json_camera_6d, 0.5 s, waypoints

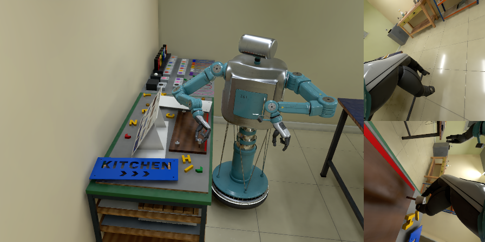R 103 111 1638, -36 91 -18, 87 27 -41, 10, tips 16 29 124, 16 63 125, 6 45 63. L 525 137 1541, -2 86 50, -65 -40 65, 24, tips 16 -19 125, 15 -74 126, 7 -43 74. Base. Camera 1820, 2 -86 -50
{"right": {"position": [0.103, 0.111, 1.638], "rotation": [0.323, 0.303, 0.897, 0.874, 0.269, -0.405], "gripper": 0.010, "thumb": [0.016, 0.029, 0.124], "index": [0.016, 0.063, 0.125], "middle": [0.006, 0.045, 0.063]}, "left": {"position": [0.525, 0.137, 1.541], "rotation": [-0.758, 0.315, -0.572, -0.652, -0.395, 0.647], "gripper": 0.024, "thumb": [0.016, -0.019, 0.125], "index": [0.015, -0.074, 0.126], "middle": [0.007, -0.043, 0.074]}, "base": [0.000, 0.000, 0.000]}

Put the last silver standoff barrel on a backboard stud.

{"right": {"position": [0.103, 0.117, 1.642], "rotation": [0.323, 0.302, 0.897, 0.873, 0.270, -0.405], "gripper": 0.000, "thumb": [0.017, 0.045, 0.120], "index": [0.018, 0.049, 0.120], "middle": [0.006, 0.045, 0.063]}, "left": {"position": [0.525, 0.138, 1.541], "rotation": [-0.758, 0.315, -0.571, -0.652, -0.396, 0.647], "gripper": 0.025, "thumb": [0.016, -0.019, 0.125], "index": [0.015, -0.074, 0.126], "middle": [0.007, -0.044, 0.073]}, "base": [0.000, 0.000, 0.001]}
